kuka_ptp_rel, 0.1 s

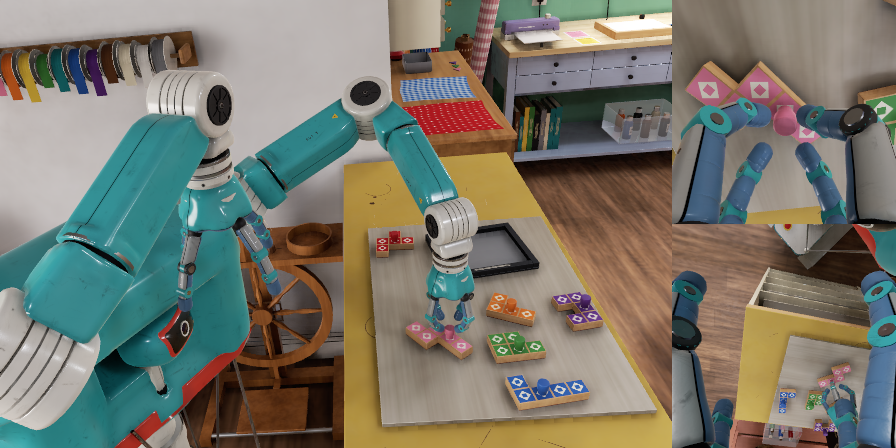R joints 122 22 -48 83 -61 115 -169, 288 31 375, 0 0 -100, 0 100 0, 126, tips 0 -73 123, 72 0 123, 0 72 123, -72 0 123. L joints 112 85 -122 110 -74 64 105, 421 400 67, 0 0 -100, 36 93 0, 30, tips 0 21 123, 22 0 123, 0 -22 123, -22 0 123. Torso joints 395. Base. Camera 752 -352 770, -52 69 -51, 82 56 -9

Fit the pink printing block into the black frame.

R: PTP_REL {A1 0.01, A2 0.03, A3 0.03, A4 0.10, A5 0.04, A6 -0.01, A7 0.08}
L: PTP_REL {A1 -0.42, A2 -0.09, A3 -0.11, A4 -0.06, A5 -0.27, A6 -0.45, A7 0.00}
L: GRIP(22.5)
L: SET_thumb({thumb_x 0.0, thumb_y -1.0, thumb_z 0.0})
L: SET_middle({middle_x 0.0, middle_y 1.0, middle_z 0.0})
L: SET_ring({ring_x 1.0, ring_y 0.0, ring_z 0.0})
